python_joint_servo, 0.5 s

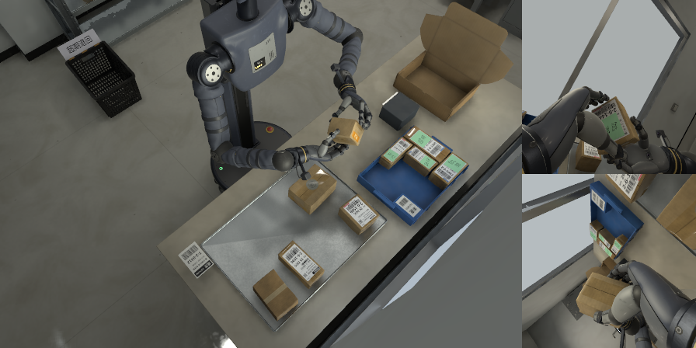R joints 21 16 -12 106 82 -64 116, 542 -23 287, 13 88 45, 37 38 -85, 70, tips 16 4 125, 21 89 126, 4 89 126, -13 88 122, -28 90 109. L joints 29 44 -48 125 -28 -25 138, 518 30 311, 36 -92 -14, -85 -27 -45, 96, tips 15 15 122, 21 -103 125, 4 -107 124, -12 -107 121, -28 -102 104. Torso joints 703. Base. Camera 937 -700 1426, -38 29 -88, 68 73 -4
right.servo_j([0.371, 0.272, -0.214, 1.851, 1.433, -1.123, 2.025])
right.gripper.move(0.070)
right.move_thumb(0.016, 0.004, 0.125)
right.move_index(0.021, 0.089, 0.126)
right.move_middle(0.004, 0.089, 0.126)
right.move_ring(-0.013, 0.088, 0.122)
right.move_little(-0.028, 0.090, 0.109)
left.servo_j([0.499, 0.763, -0.845, 2.187, -0.489, -0.430, 2.410])
left.gripper.move(0.096)
left.move_thumb(0.015, 0.015, 0.122)
left.move_index(0.021, -0.103, 0.125)
left.move_middle(0.004, -0.107, 0.124)
left.move_ring(-0.012, -0.107, 0.121)
left.move_little(-0.028, -0.102, 0.104)
torso.move(0.703)
base.move(0.000, 0.000, 0.000)

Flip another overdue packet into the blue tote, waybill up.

right.servo_j([0.372, 0.271, -0.214, 1.851, 1.434, -1.122, 2.026])
right.gripper.move(0.055)
right.move_thumb(0.015, 0.030, 0.123)
right.move_index(0.020, 0.075, 0.125)
right.move_middle(0.004, 0.082, 0.125)
right.move_ring(-0.012, 0.085, 0.122)
right.move_little(-0.027, 0.087, 0.110)
left.servo_j([0.504, 0.749, -0.855, 2.180, -0.489, -0.436, 2.400])
left.gripper.move(0.081)
left.move_thumb(0.015, -0.007, 0.128)
left.move_index(0.021, -0.089, 0.127)
left.move_middle(0.004, -0.096, 0.126)
left.move_ring(-0.012, -0.097, 0.122)
left.move_little(-0.028, -0.095, 0.106)
base.move(0.000, 0.000, 0.001)
